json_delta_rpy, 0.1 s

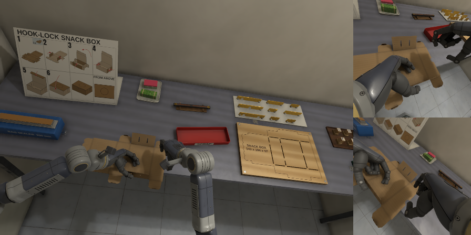R 598 -210 67, -7 23 -97, 92 40 3, 29, tips 16 16 107, 16 77 107, 6 44 74, -10 40 66, -21 39 59. L 551 -97 28, -29 -69 -66, -95 11 31, 49, tips 15 -14 124, 24 -79 125, 6 -77 124, -10 -40 66, -21 -39 60. Base. Camera 236 -171 884, 57 -8 -82, 8 -99 15

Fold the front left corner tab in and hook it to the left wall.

{"right": {"position": {"x": -0.7, "y": -2.3, "z": 1.5}}, "left": {"grip": 0.54, "middle": {"middle_x": -0.2, "middle_y": -1.1, "middle_z": 0.5}}}
